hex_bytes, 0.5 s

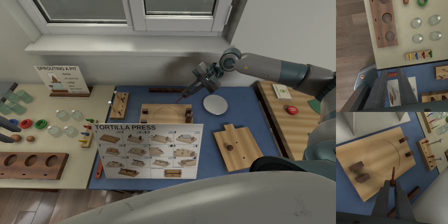R 89 559 466, -57 82 4, -67 -48 57, 13. L -462 390 173, 0 100 0, 2 0 100, 23. Base. Head -14 57. Camera 739, 0 84 54, 100 0 0

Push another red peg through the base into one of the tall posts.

5B54616B973E98AC41FFF7FC8017FE800800800D2B800800800800800
